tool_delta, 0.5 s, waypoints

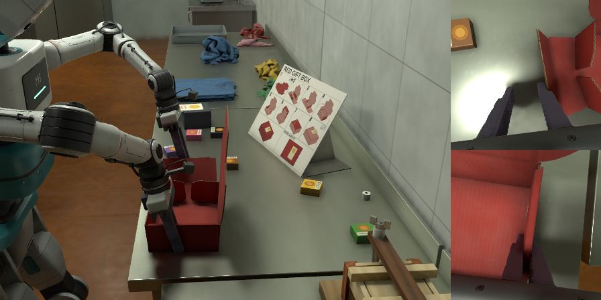R -122 732 1093, 25 97 0, 1 0 -100, 9. L -130 673 1472, 25 96 -14, -2 -14 -99, 43. Base. Camera 750, 0 40 92, 100 1 0

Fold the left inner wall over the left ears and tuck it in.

R496500511500499500491 L512565471496499500541 B500500500
